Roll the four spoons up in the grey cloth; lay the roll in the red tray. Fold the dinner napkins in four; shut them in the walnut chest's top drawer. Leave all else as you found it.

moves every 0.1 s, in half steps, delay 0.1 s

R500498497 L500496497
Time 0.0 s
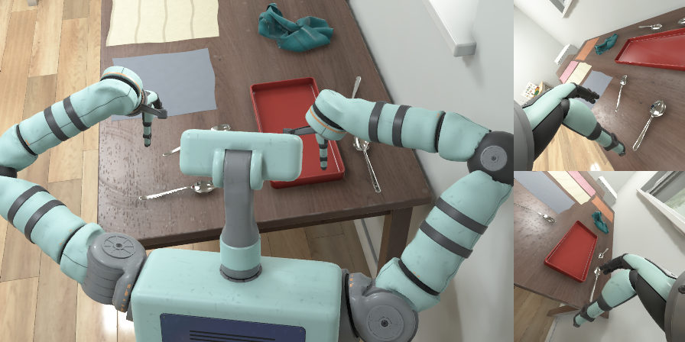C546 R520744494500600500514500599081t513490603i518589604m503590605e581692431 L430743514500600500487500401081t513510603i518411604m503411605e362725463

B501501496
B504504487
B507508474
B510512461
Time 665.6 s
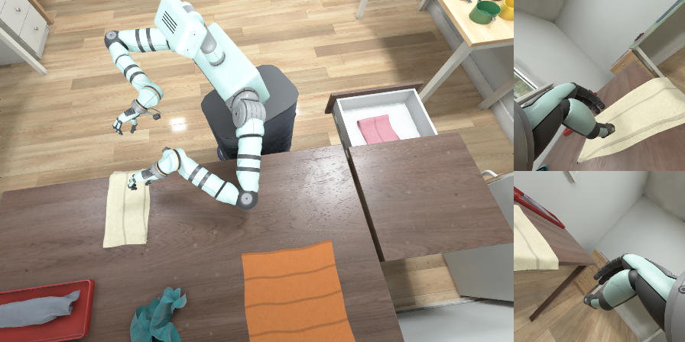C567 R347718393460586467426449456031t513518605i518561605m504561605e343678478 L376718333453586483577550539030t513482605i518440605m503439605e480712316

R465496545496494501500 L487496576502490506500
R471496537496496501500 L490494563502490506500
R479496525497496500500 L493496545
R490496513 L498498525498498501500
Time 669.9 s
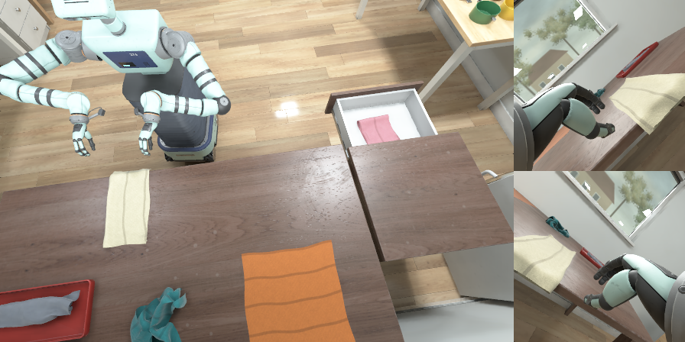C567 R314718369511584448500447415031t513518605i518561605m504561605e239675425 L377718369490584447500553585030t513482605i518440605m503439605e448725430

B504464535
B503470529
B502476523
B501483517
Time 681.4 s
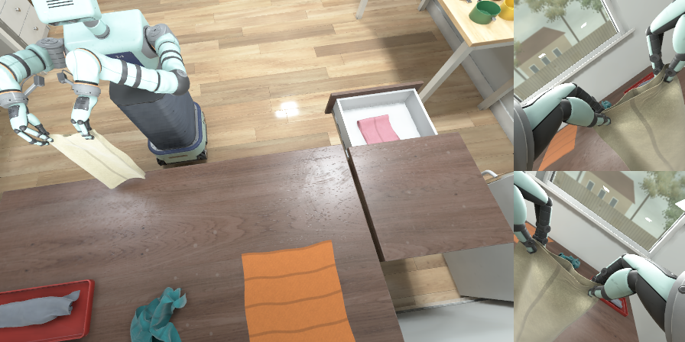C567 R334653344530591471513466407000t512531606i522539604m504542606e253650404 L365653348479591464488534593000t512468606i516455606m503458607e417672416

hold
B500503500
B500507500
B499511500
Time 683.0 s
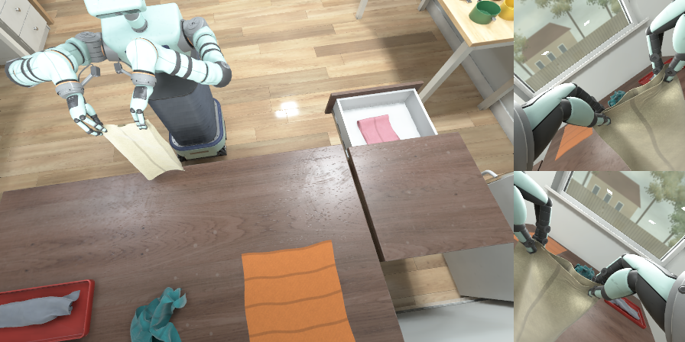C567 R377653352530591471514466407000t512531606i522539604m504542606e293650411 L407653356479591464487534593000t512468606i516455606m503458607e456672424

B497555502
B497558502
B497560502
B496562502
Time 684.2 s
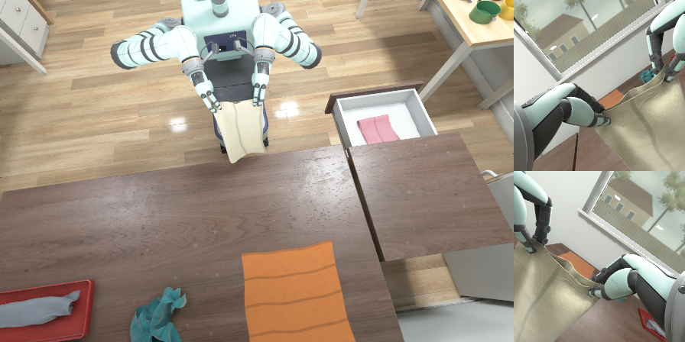C567 R464653370531591472515466407000t512531606i522539604m504542606e378650427 L495653375480591463485534593000t512468606i516455606m503458607e540672444

B496574503
B496575503
B496575502
B495574502
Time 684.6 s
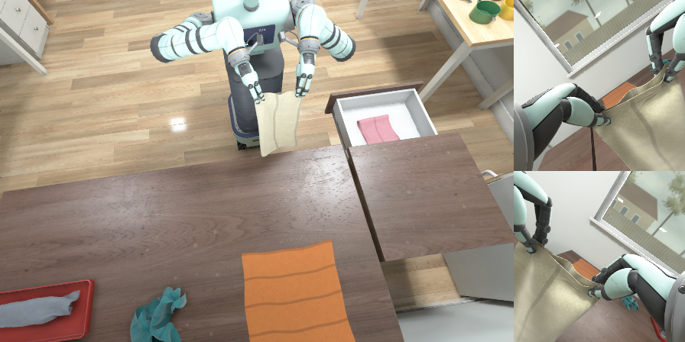C567 R498653378531591472516466407000t512531606i522539604m504542606e411650434 L528653383480591463484534593000t512468606i516455606m503458607e573672452

B495574503
B496573503
B496573502
B496572502
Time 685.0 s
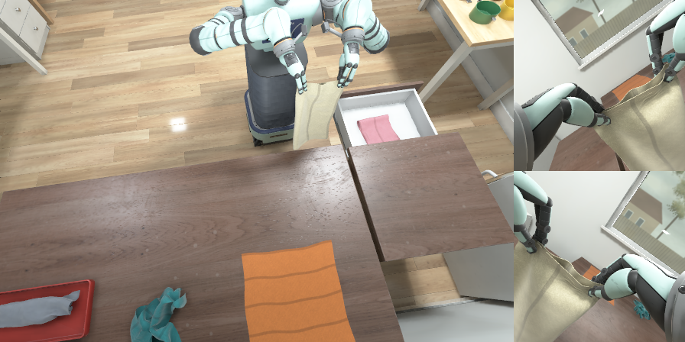C567 R531653386531591472517466408000t512531606i522539604m504542606e444650441 L561653391481591463484534592000t512468606i516455606m503458607e606672460

B496570503
B496569503
B496568502
B496566502
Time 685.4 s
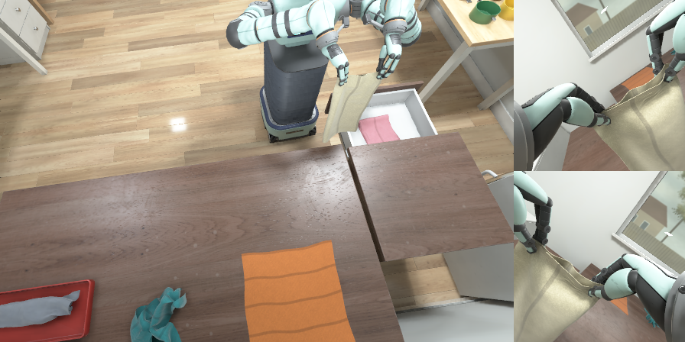C567 R563653393531591472518466408000t512531606i522539604m504542606e475650448 L593653399481591463483534592000t512468606i516455606m503458607e638672468

B496564502
B497562502
B497560502
B497557502
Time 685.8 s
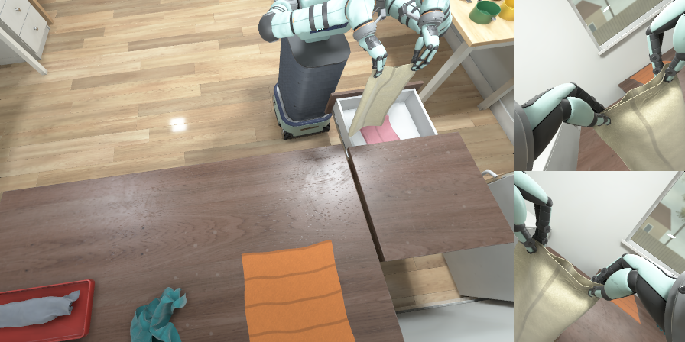C567 R591653400531591473518466408000t512531606i522539604m504542606e504650455 L622653406481591462482534592000t512468606i516455606m503458607e666672476

B497555502
B497552502
B497549502
B497546502
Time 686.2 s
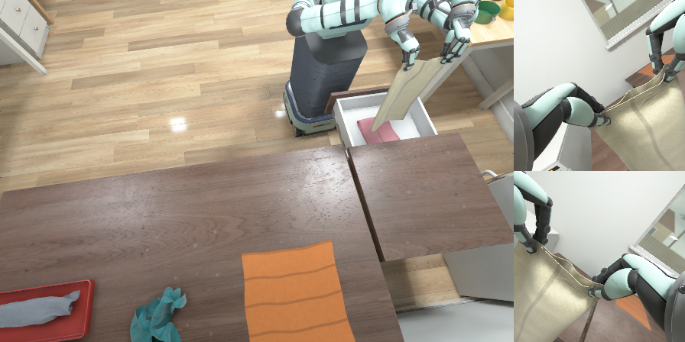C567 R616653406532591473519466408000t512531606i522539604m504542606e528650461 L646653413481591462482534592000t512468606i516455606m503458607e690672483

B497543501
B498540501
B498537501
B498533501
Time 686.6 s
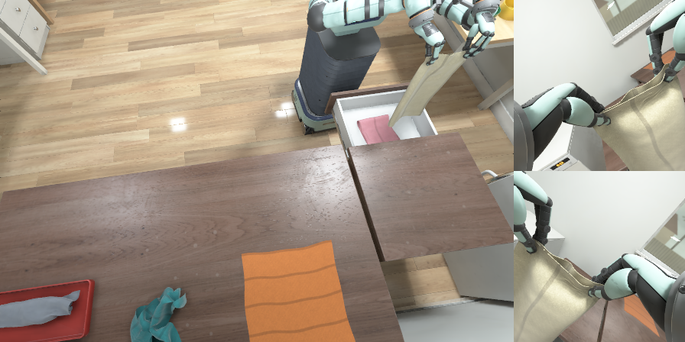C567 R634653412532591473519466408000t512531606i522539604m504542606e547650465 L665653418481591462481534592000t512468606i516455606m503458607e710672488

B498529501
B499525501
B499522501
B499518501
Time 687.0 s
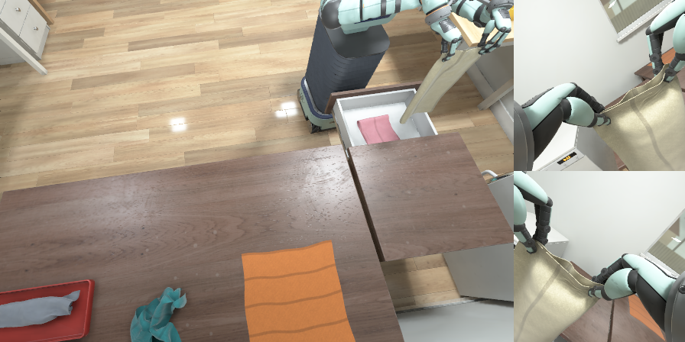C567 R647653415532591473519466408000t512531606i522539604m504542606e561650469 L677653421481591462481534592000t512468606i516455606m503458607e723672492

B499514500
B499511500
B500507500
hold
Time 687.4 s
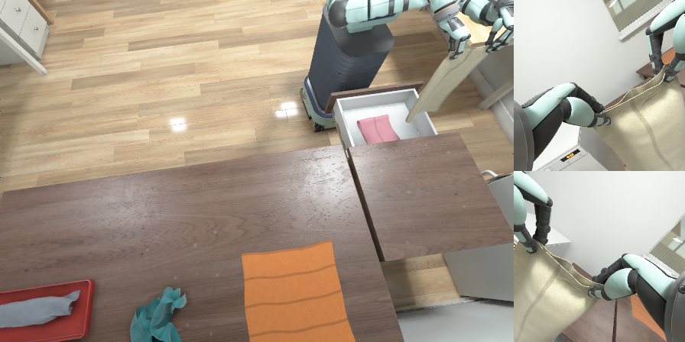C567 R653653416532591473520466408000t512531606i522539604m504542606e567650470 L683653423481591462481534592000t512468606i516455606m503458607e729672494

hold
hold
hold
hold
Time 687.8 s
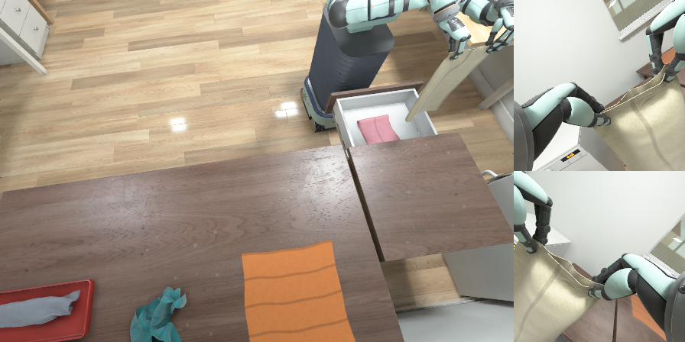C567 R653653416532591473519466408000t512531606i522539604m504542606e568650470 L683653422482591462481534592000t512468606i516455606m503458607e730672494

hold
hold
hold
hold
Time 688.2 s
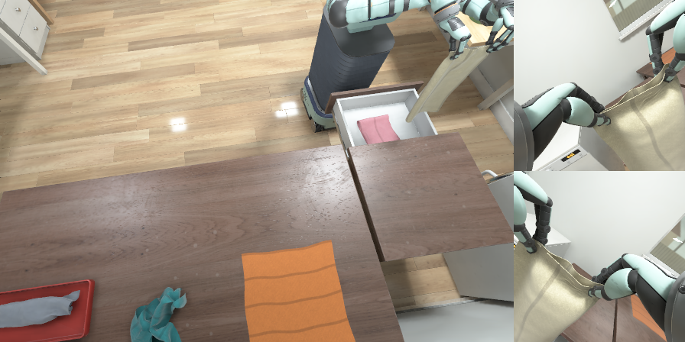C567 R653653416532591473520466408000t512531606i522539604m504542606e568650470 L683653423482591462481534592000t512468606i516455606m503458607e730672494

hold
hold
hold
hold
B502498499
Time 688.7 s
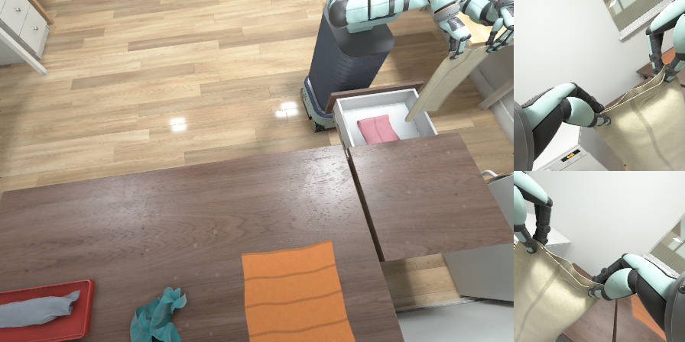C567 R653653416532591473520466408000t512531606i522539604m504542606e568650470 L683653423482591462481534592000t512468606i516455606m503458607e730672494

B508491493
B518480484
B525472478
B526471477
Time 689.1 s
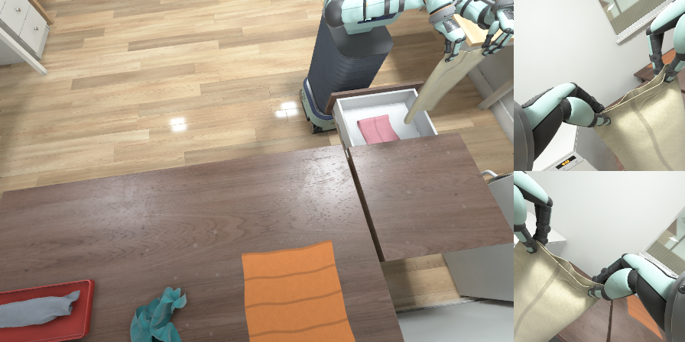C567 R644652411531591472517465408000t512531606i522539604m504542606e562650467 L675652416480590462484535592000t512468606i516455606m503458607e724672487

B520478482
B509490492
hold
hold
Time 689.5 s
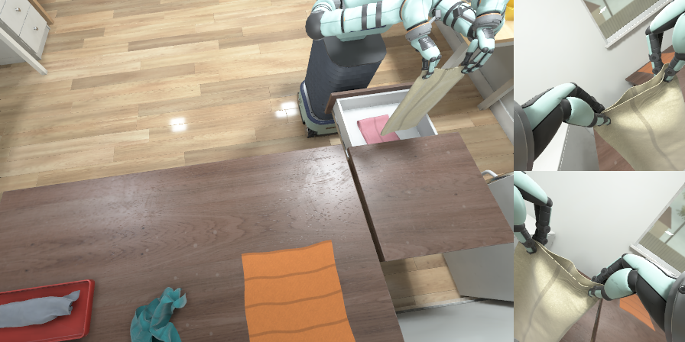C567 R628654399531591471512466407000t512531606i522539604m504542606e549650461 L658654403479591464488534593000t512468606i516455606m503458607e712672473

hold
hold
hold
hold
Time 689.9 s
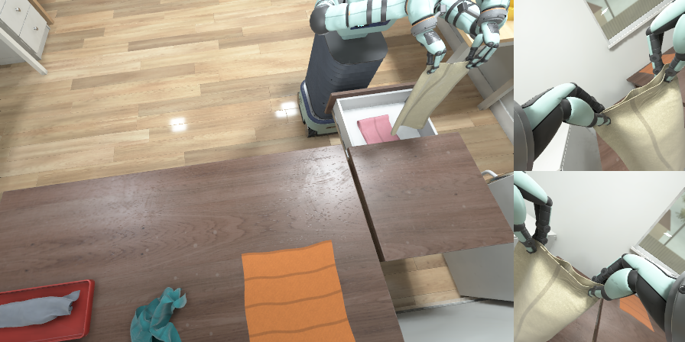C567 R630653401530591471513466407000t512531606i522539604m504542606e549650461 L661653405479591464488534593000t512468606i516455606m503458607e713672473

hold
hold
hold
hold
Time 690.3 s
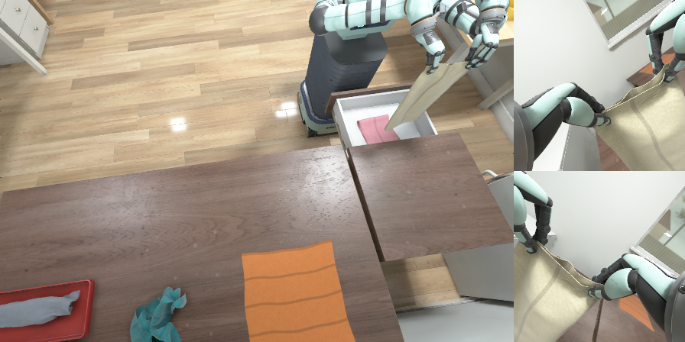C567 R630653402530591471513466407000t512531606i522539604m504542606e549650461 L661653406479591464488535593000t512468606i516455606m503458607e713672473

hold
hold
hold
hold
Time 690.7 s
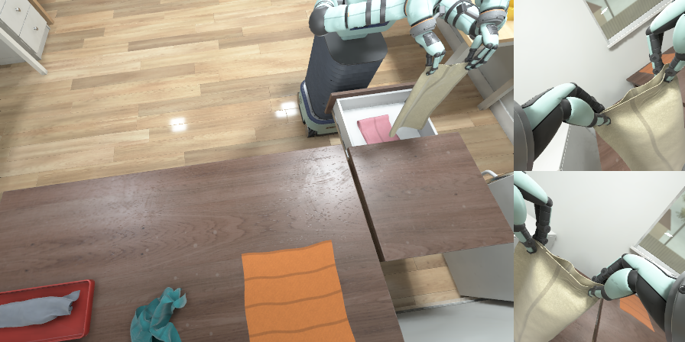C567 R630653401530591471513466407000t512531606i522539604m504542606e549650461 L661653405479591464488534593000t512468606i516455606m503458607e713672473

hold
hold
hold
hold
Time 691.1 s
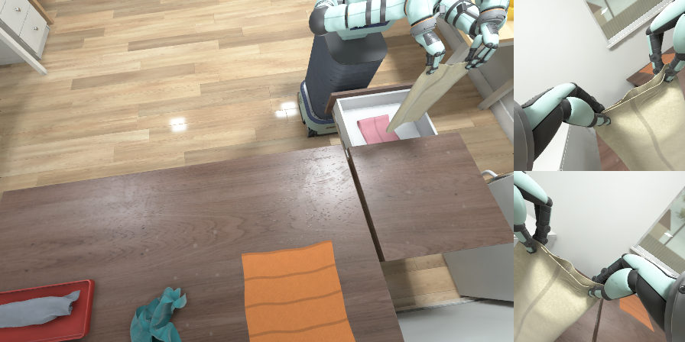C567 R630653401530591471513466407000t512531606i522539604m504542606e549650461 L661653405479591464488534593000t512468606i516455606m503458607e713672473

hold
hold
hold
hold
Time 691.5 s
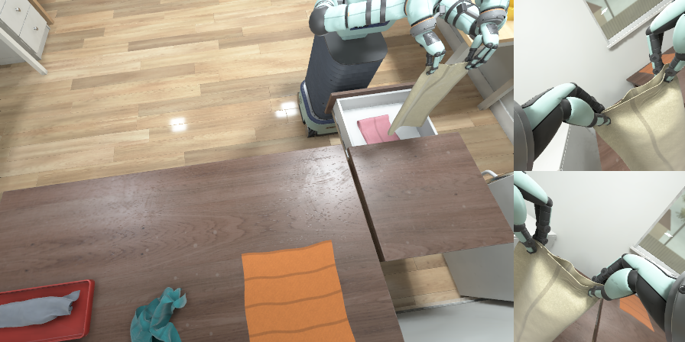C567 R630653401530591471513466407000t512531606i522539604m504542606e549650461 L661653405479591464488534593000t512468606i516455606m503458607e713672473

hold
hold
hold
hold
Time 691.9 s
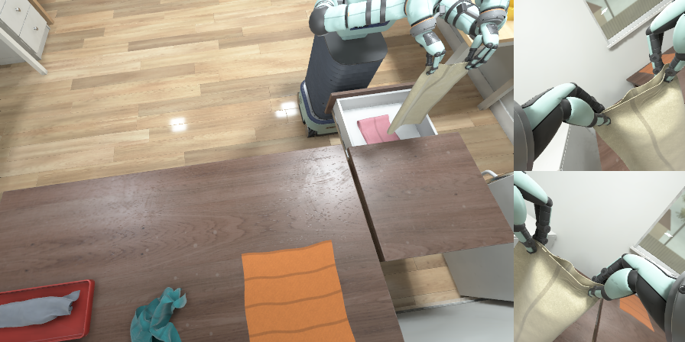C567 R630653401530591471513466407000t512531606i522539604m504542606e549650461 L661653405479591464488534593000t512468606i516455606m503458607e713672473

hold
hold
hold
hold
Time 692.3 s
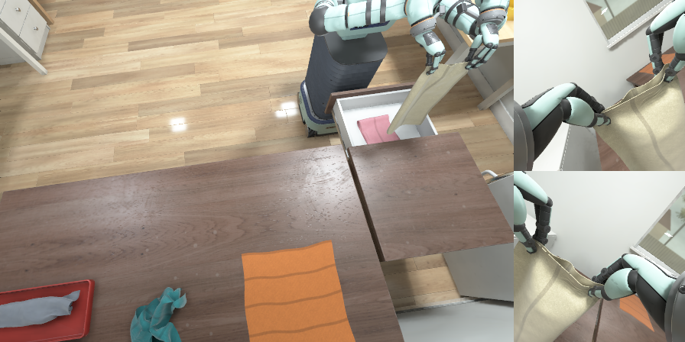C567 R630653401530591471513466407000t512531606i522539604m504542606e549650461 L661653405479591464488534593000t512468606i516455606m503458607e713672473

hold
hold
R501506502 L501506502
R502518499503500500500 L502518499503500500500
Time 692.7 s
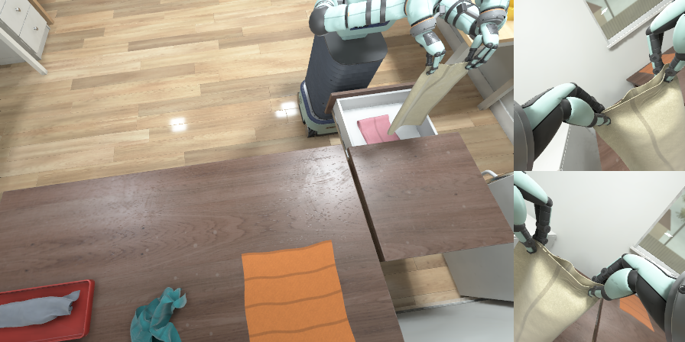C567 R630653401530591471513466407000t512531606i522539604m504542606e549650461 L661653405479591464488534593000t512468606i516455606m503458607e713672473

R501532494506500501500 L502532496506500501500
R501546492506500501500 L502546493506500501500
R502554490507500502500 L504554492507500502500
R504556492508500501500 L504556492508500501500
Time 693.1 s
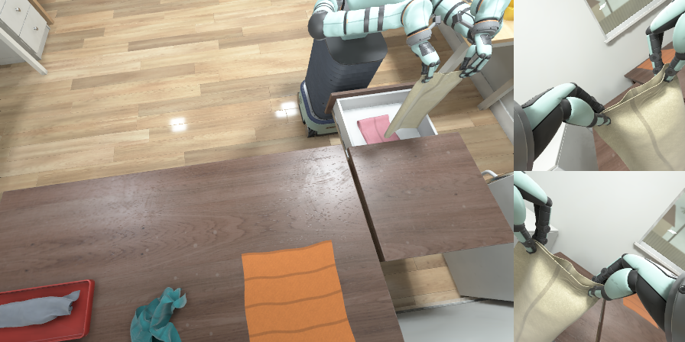C567 R630662399529592474513470406000t512531606i522539604m504542606e549653460 L661662403478592467488531594000t512468606i516455606m503458607e714676473

R504556492508500501500 L504556492508498501500
R504558492507500502500 L504558492508498501500
R504558492507500502500 L504556492508500501500
R502554493508500501500 L502554493508500501500
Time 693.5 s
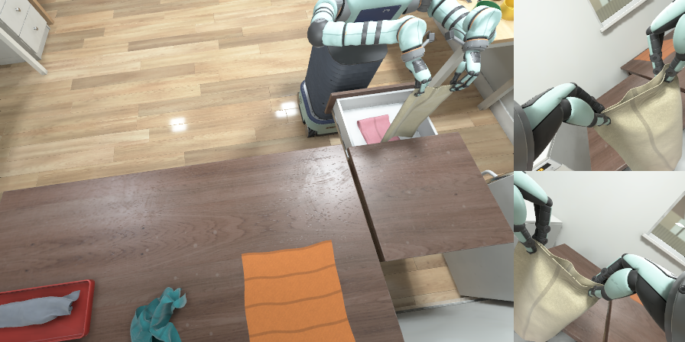C567 R631676397528594480513476404000t512531606i522539604m504542606e549659458 L662676401478594473486524596000t512468606i516455606m503458607e715684473

R500548497508498501500 L502548499507500502500
R500544500507498499500 L503542503507500502500
R499538506506500501500 L501536507508500501500
R499532511507500502500 L498532510508500501500
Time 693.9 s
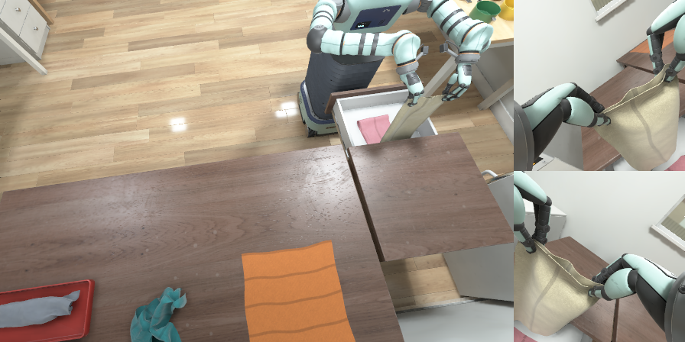C567 R631687396528595486514481403000t512531606i522539604m504542606e549664456 L662687400477595479486518597000t512468606i516455606m503458607e716690474

R497526515508500501500 L497526515507500502500
R497522518508500501500 L498522520508500501500
R496516527510500502500 L498516525508500501500
R496510532510500502500 L497510531508500501500
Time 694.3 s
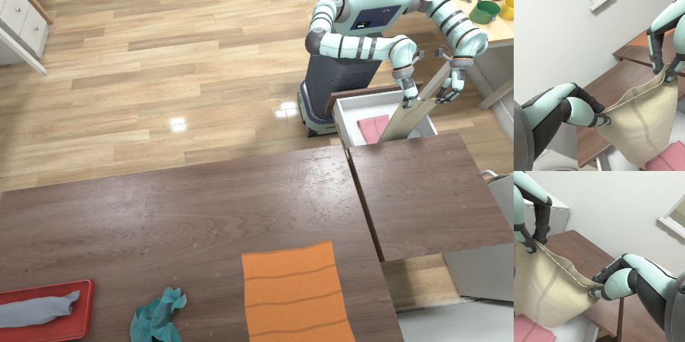C567 R631693399527596492514488402000t512531606i522539604m504542606e548667456 L662693404476596485486512598000t512468606i516455606m503458607e718693475

R494506534510500502500 L497508534511500501500
R494506534511500501500 L495508535511500501500
R495512535511500501500 L494512536511500501500
R495518538513500503500 L495516538513500503500
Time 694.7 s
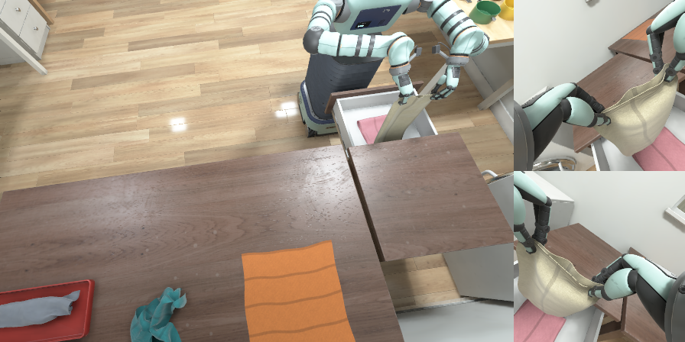C567 R630696407526596499514495401000t512531606i522539604m504542606e546666457 L661696411475597492486505599000t513468606i516455606m503458607e720693476

R494522539513500503500 L497520537514500501500
R495524538514500501500 L495524538514500501500
R495526538515500503500 L494526539514500501500e505516506
R494526539515500503500 L496526539514500501500
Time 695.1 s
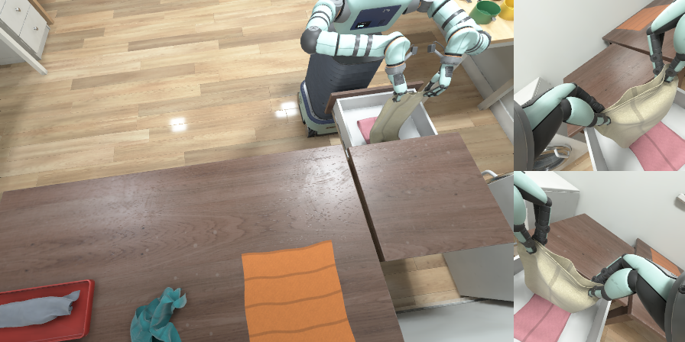C567 R629702415525596509514505401000t512531606i522539604m504542606e544666458 L660702419474597501486495599000t513468606i516455606m503458607e723693478

R494528539514500501500 L496528539514500501500
R493530542513500503500 L495530541513500503500
R493530542513500503500 L493530542513500503500
R495532544513500503500 L495532544514502501500
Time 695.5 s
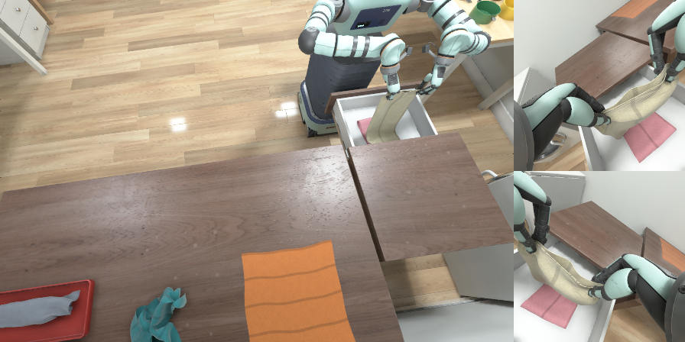C567 R627709424523595518513516402000t512531606i522539604m504542606e542667458 L658709428472595511486485598000t513468606i516455606m503458607e725696480

R493532545514500501500 L495532544514502501500i500512495
R493534545514500501500 L493534545513500503500
R493534545513500503500 L493534545513500503500
R493532545513498503500 L495532544514500501500e508520509
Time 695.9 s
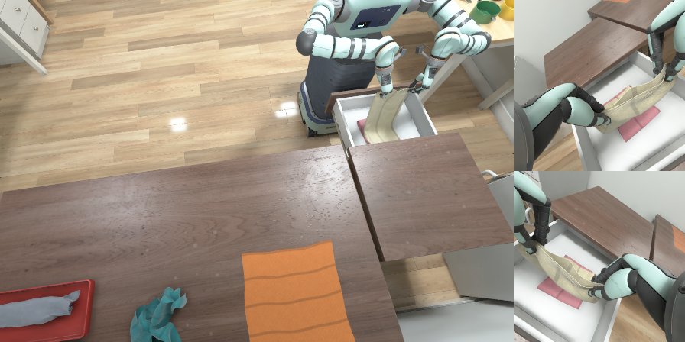C567 R626717434522593528513525404000t512531606i522539604m504542606e540669459 L657717438471594520486475596000t513467606i516455606m503458607e728698482

R493532545513498503500 L494532546514500501500e505522509
R493532545513500503500 L493530545513500503500
R493528545511500501500 L494528546513500503500
R494526546511500501500 L494526546511500501500
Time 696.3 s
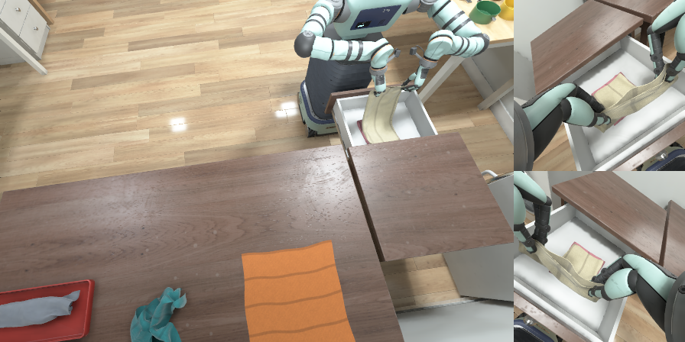C567 R625725444521591536513534407000t512531606i522539604m504542606e538672459 L655725448469591529487466593000t513467606i517455606m503458607e730702485

R493524548513500503500 L494524546511500501500
R493524548513500503500 L494522546511500501500
R495522544511500501500 L493522545511500501500
R495518541508500501500 L495520541511500501500e502520509
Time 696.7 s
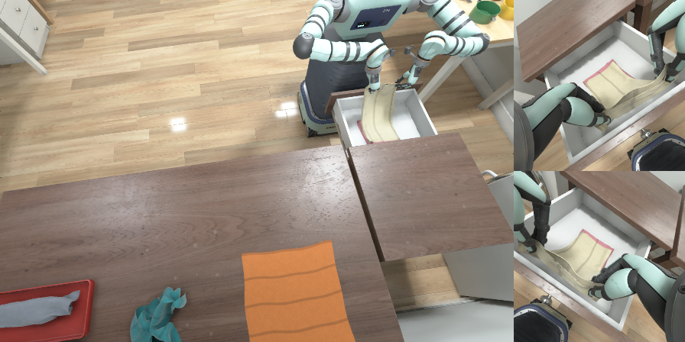C567 R623731454520587544512543410000t512531606i522539604m504542606e537674459 L654731458469588536487458590000t513467606i517455606m503458607e732703487

R496514532507500502500 L497514531508500501500
R497508521506500501500 L497506521
R498502510 L499502511503502500500
R498498504
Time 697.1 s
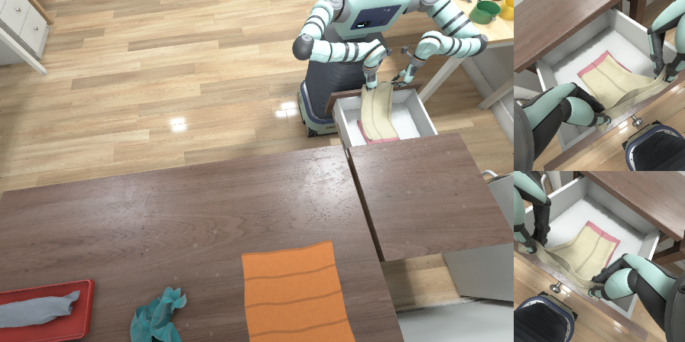C567 R623734460520585548512547412000t512531606i522539604m504542606e537676459 L653734464468586541487454588000t513467606i517455606m503458607e733706488

hold
hold
R502500496 L500498497
R502502490 L502502490
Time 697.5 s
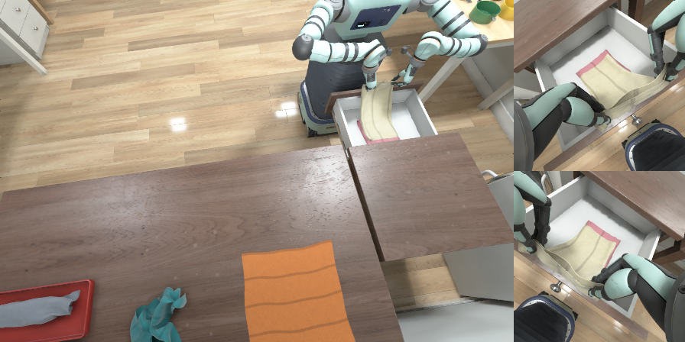C567 R623734460520585548512547412000t512531606i522539604m504542606e537676459 L653734464468585542488453587000t513467606i517455606m503458607e733706489

R505506481 L505506481
R507510474 L507510474
R507514471 L509514470
R507516468501500502500 L509516467
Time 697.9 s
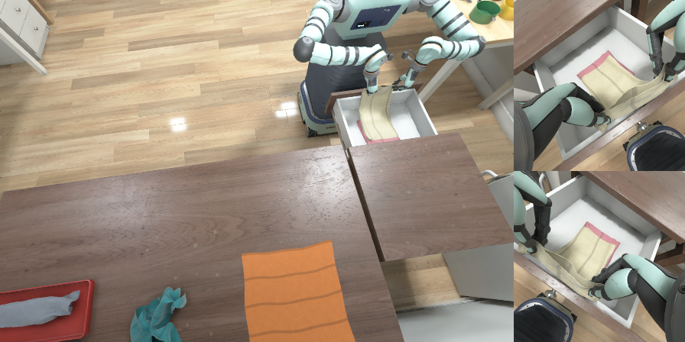C567 R624736455520585549512547413000t512531606i522539604m504542606e538678458 L655736459468585542488453587000t513467606i517455606m503458607e732708489

R507520468 L509520467500498500500
R507522468502500499500 L507522468501498502500e487530503
R507524468 L506522469501500502500
R507524468500500500500 L507524471
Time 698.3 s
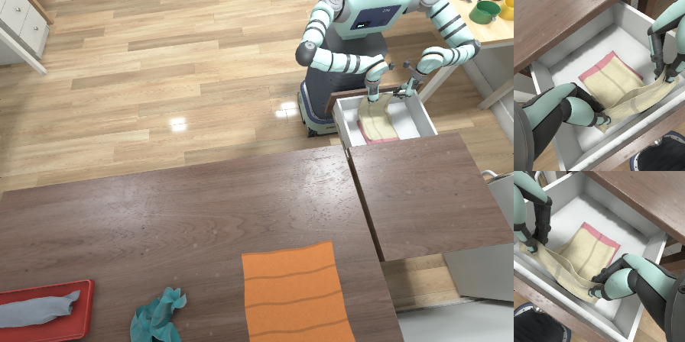C567 R626742447519584550512549414000t512531606i522539604m504542606e540682457 L656742451468584543488451587000t513467606i517455606m503458607e731712489

R506524469501500502500 L509524470500500500500
R506524469 L507524468502500499500
R506522469500500500500 L507522468
R506522469 L507522471500500500500
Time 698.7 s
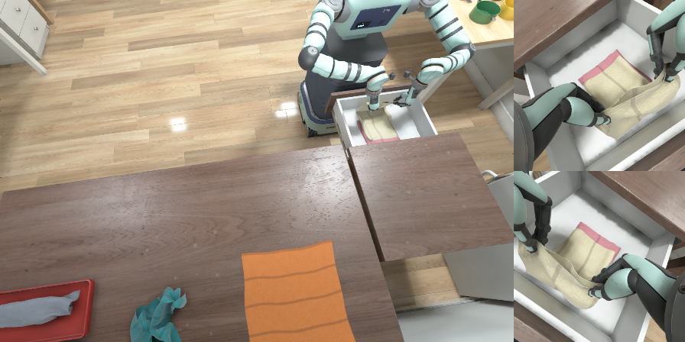C567 R627748440518584551512550414000t512531606i522539604m504542606e544686456 L658748444468584544488450586000t513467606i517455606m503458607e728716489

R504520471500500500500 L505520472
R504518473 L504518473500500500500
R504518473 L504516473
R504516473500500500500 L504516473e478516495
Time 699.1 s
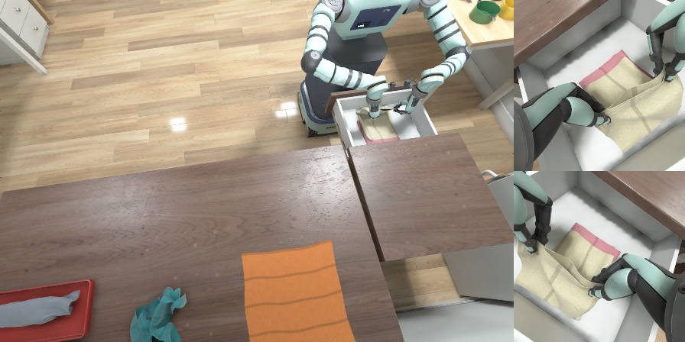C567 R628753433518584552512550415000t512531606i522539604m504542606e547690455 L659753437468583545488449585000t513467606i517455606m503458607e725719488

R504516473 L504516473500500500500
R504516473 L505516475
R502516475 L504516473
R502518475500502500500 L504516473500498500500
